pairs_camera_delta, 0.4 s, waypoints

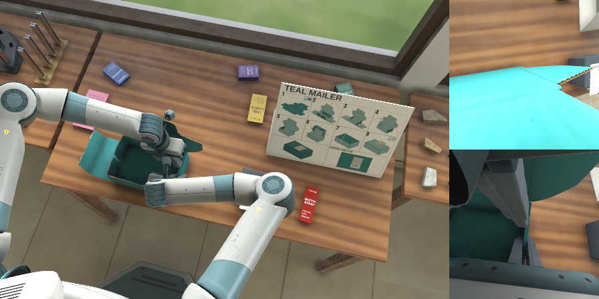R -156 97 1393, 14 -11 98, 96 26 -11, 9. L -159 47 1352, 21 41 89, 94 17 -30, 0. Base. Camera 1368, 0 -37 -93

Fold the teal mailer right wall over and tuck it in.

R: position x=+0 y=+0 z=+0 rotation rx=-0.1 ry=-0.1 rz=+0.1 grip=-1 | L: position x=-1 y=+8 z=+18 rotation rx=-0.4 ry=-0.6 rz=+0.8 | base forward=+0 left=+0 turn_left=+0.0
